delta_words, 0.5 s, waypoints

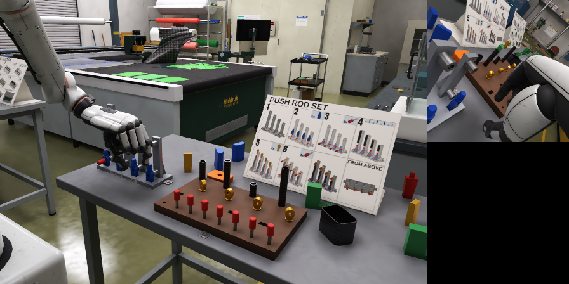R -223 379 886, 27 96 -7, 95 -27 -12, 26, tips 21 34 176, 22 99 178, 9 62 105, -14 57 94, -30 56 85. Base. Camera 462, 1 33 94, 100 -2 0

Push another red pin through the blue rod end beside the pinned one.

R right 103 up 11 near 79 tipnear 29 ccw 9 tipleft 9 close 1t500499500i499500500m500500500r500500500l500500500 B500500500
